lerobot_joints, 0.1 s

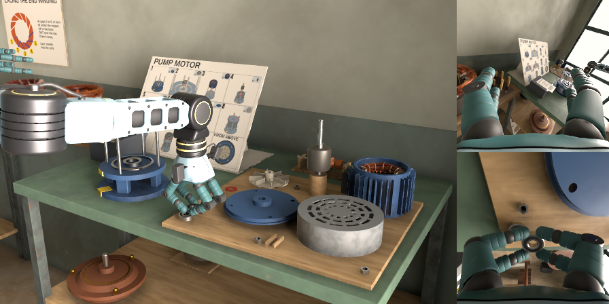R joints 85 62 -92 77 -91 82 -95, 524 -417 27, 1 0 -100, 33 -94 0, 7, tips 19 -12 109, 19 12 108, -19 12 108, -19 -12 108. L joints -1 22 55 127 -81 85 -108, 411 365 264, 80 -60 -7, -55 -77 31, 112, tips 19 66 131, 19 -66 131, -19 -66 131, -19 66 131. Torso joints 632. Base. Camera 41 -1206 472, 56 77 -32, 81 -59 -1
{"right_j1.pos": 85.0, "right_j2.pos": 62.2, "right_j3.pos": -92.3, "right_j4.pos": 76.7, "right_j5.pos": -91.0, "right_j6.pos": 82.5, "right_j7.pos": -94.9, "right_grip.pos": 6, "right_thumb_x.pos": 18.5, "right_thumb_y.pos": -11.6, "right_thumb_z.pos": 108.5, "right_index_x.pos": 18.6, "right_index_y.pos": 11.6, "right_index_z.pos": 108.3, "right_middle_x.pos": -18.6, "right_middle_y.pos": 11.8, "right_middle_z.pos": 108.1, "right_ring_x.pos": -18.6, "right_ring_y.pos": -12.0, "right_ring_z.pos": 108.2, "left_j1.pos": -1.0, "left_j2.pos": 21.7, "left_j3.pos": 55.3, "left_j4.pos": 127.1, "left_j5.pos": -81.5, "left_j6.pos": 85.1, "left_j7.pos": -108.0, "left_grip.pos": 100, "left_thumb_x.pos": 18.6, "left_thumb_y.pos": 66.1, "left_thumb_z.pos": 131.0, "left_index_x.pos": 18.6, "left_index_y.pos": -66.2, "left_index_z.pos": 131.0, "left_middle_x.pos": -18.6, "left_middle_y.pos": -66.2, "left_middle_z.pos": 131.0, "left_ring_x.pos": -18.6, "left_ring_y.pos": 66.2, "left_ring_z.pos": 131.0, "t1.pos": 632.4, "forward.pos": 0.0, "left.pos": 0.0, "turn_left.pos": 0.0}

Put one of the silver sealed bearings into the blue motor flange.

{"right_j1.pos": 88.0, "right_j2.pos": 61.8, "right_j3.pos": -91.0, "right_j4.pos": 81.5, "right_j5.pos": -90.7, "right_j6.pos": 86.8, "right_j7.pos": -101.3, "right_grip.pos": 0, "right_thumb_x.pos": 18.5, "right_thumb_y.pos": -10.0, "right_thumb_z.pos": 107.7, "right_index_x.pos": 18.6, "right_index_y.pos": 8.9, "right_index_z.pos": 106.8, "right_middle_x.pos": -18.6, "right_middle_y.pos": 9.0, "right_middle_z.pos": 106.7, "right_ring_x.pos": -18.6, "right_ring_y.pos": -9.1, "right_ring_z.pos": 106.6, "left_j1.pos": -1.0, "left_j2.pos": 21.7, "left_j3.pos": 55.3, "left_j4.pos": 127.1, "left_j5.pos": -81.5, "left_j6.pos": 85.1, "left_j7.pos": -108.0, "left_grip.pos": 100, "left_thumb_x.pos": 18.6, "left_thumb_y.pos": 66.1, "left_thumb_z.pos": 131.0, "left_index_x.pos": 18.6, "left_index_y.pos": -66.2, "left_index_z.pos": 131.0, "left_middle_x.pos": -18.6, "left_middle_y.pos": -66.2, "left_middle_z.pos": 131.0, "left_ring_x.pos": -18.6, "left_ring_y.pos": 66.2, "left_ring_z.pos": 131.0, "t1.pos": 632.5, "forward.pos": 0.2, "left.pos": -0.1, "turn_left.pos": 0.0}
